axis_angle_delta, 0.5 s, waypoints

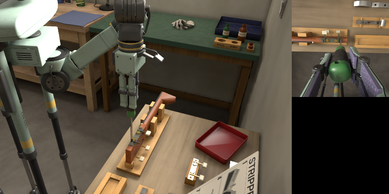R 564 -297 276, 1 -4 -100, -29 -96 3, 33. Base. Camera 626 -892 689, -3 82 -57, 100 5 3

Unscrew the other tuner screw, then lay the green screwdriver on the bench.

position: -0.1 -0.1 0.9; rotation: -0.01 0.04 1.00 43.8; gripper: 2.3
base: 0.0 0.0 0.0
